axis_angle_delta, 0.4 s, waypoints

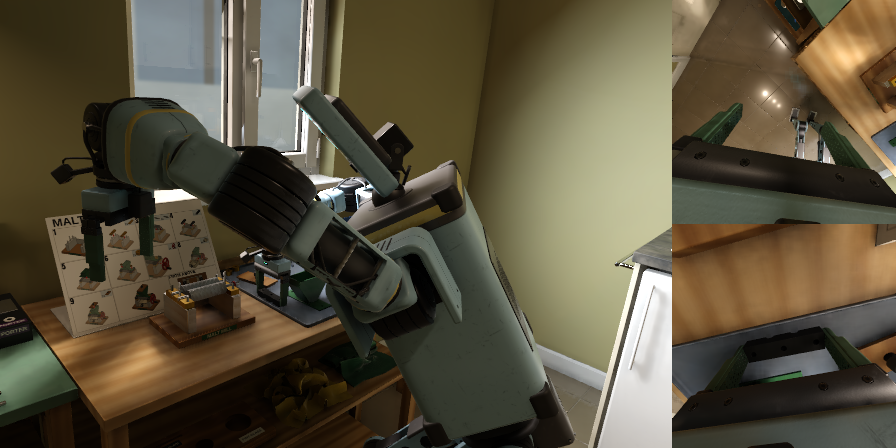R 477 -262 19, -1 0 -100, 85 -52 -1, 100. L 506 351 338, 0 0 -100, 0 -100 0, 110. Base. Camera 32 978 627, 20 -94 -28, -97 -23 7

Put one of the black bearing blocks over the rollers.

right position: 1.1 1.7 6.3; rotation: 0.68 -0.71 -0.20 0.2; gripper: 9.3
base: 0.0 0.0 0.0
